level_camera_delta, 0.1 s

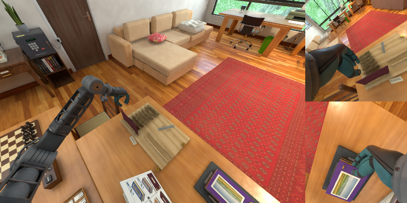R 468 748 -40, -45 48 76, 29 88 -38, 13, tips 15 33 125, 23 61 126, 7 62 126, -10 40 65. L -178 531 455, 1 100 -2, -74 0 -68, 20, tips 15 -30 124, 24 -65 126, 6 -64 125, -10 -41 66. Base. Camera 817, 0 75 66, 100 0 0

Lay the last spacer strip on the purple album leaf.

R510495489498500498499t500500500i500499500m500499500r500500500 L500500500500500500501t500500500i500499500m500499499r500500500
